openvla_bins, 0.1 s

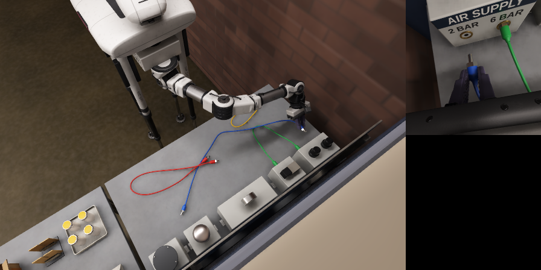R 503 -47 1227, 33 79 52, -84 50 -22, 17. Base. Camera 1177, -5 -46 -89

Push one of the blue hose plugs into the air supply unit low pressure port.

134 134 131 129 128 128 1 128 128 128
